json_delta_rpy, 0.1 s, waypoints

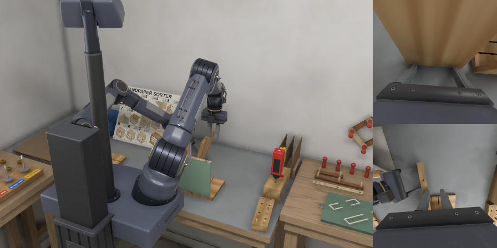R 567 -168 177, 0 0 -100, 0 -100 0, 26. L 569 -75 17, 0 -61 -79, -100 0 0, 90. Base. Camera -960 -766 1019, 81 39 -43, 43 -90 0

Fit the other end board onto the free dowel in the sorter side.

{"right": {"position": {"x": 0.8, "y": 6.9, "z": -1.5}, "rotation": {"roll": 0.0, "pitch": 0.2, "yaw": 0.0}}, "left": {"position": {"x": 0.6, "y": 2.8, "z": 0.3}, "rotation": {"roll": -0.1, "pitch": 0.1, "yaw": -0.1}}, "base": {"forward": 0.0, "left": -0.5, "turn_left": 0.0}}
